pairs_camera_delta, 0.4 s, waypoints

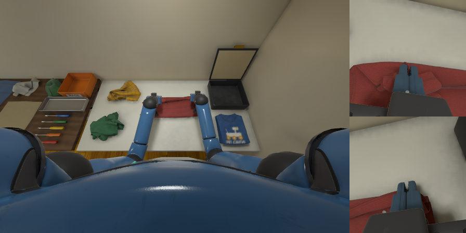R 155 -158 887, 0 -31 95, 100 1 0, 5. L -134 -137 855, 0 -31 95, 100 0 0, 4. Base. Head 0 63. Camera 762, 0 -45 -89

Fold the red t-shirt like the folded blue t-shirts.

R: position x=+0 y=+12 z=+2 grip=+2 | L: position x=+0 y=+28 z=+10 rotation rx=+0.0 ry=+0.0 rz=+0.1 grip=+2 | base forward=+0 left=+0 turn_left=+0.0
